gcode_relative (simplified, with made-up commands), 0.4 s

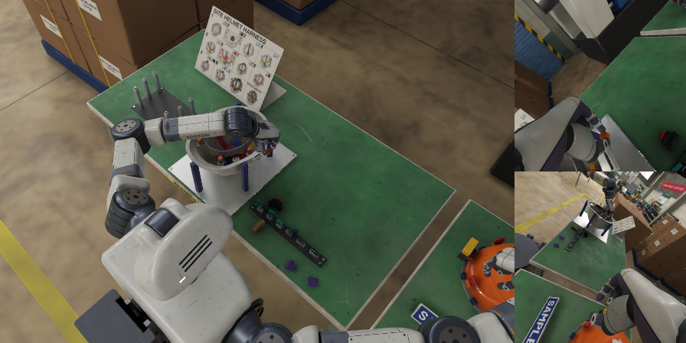R 599 -499 1093, 0 0 -100, 17 99 0, 11, tips 15 28 125, 16 65 125, 6 44 74, -10 41 66, -22 39 59. L 579 241 973, 1 0 -100, -97 25 -1, 3, tips 15 -33 124, 16 -58 126, 7 -45 63, -10 -42 56, -22 -42 51. Base. Camera -75 -325 2113, 41 39 -83, 68 -73 0

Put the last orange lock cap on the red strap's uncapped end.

T1 G91 G1 X0.0 Y0.0 Z0.0 A0.0 B0.0 C0.0 S11.5
T2 G91 G1 X-7.2 Y89.2 Z30.7 A0.0 B0.1 C3.6 S0.0
